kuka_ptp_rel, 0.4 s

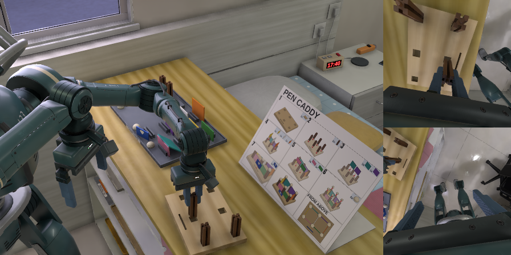R joints 124 21 -89 101 -56 96 -98, 351 -27 332, 0 0 -100, 0 -100 0, 110. L joints 72 43 -69 94 77 -99 -1, 495 221 92, 0 0 -100, -74 -67 0, 20. Torso joints 411. Base. Camera 799 -563 980, -29 74 -60, 93 37 1

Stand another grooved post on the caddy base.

L: PTP_REL {A1 -0.67, A2 -0.07, A3 -0.24, A4 0.09, A5 -0.85, A6 1.11, A7 0.10}
L: GRIP(0.0)
